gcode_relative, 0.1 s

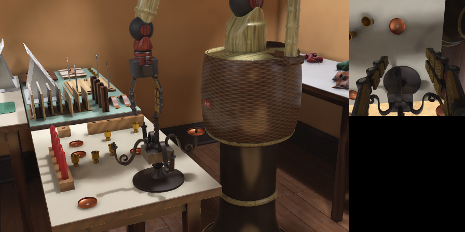R 460 12 948, -1 1 -100, -100 8 1, 75. Base. Camera 958 1289 1378, -41 -86 -32, -90 44 -3

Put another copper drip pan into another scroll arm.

G91 G1 X5.6 Y-12.7 Z-19.4
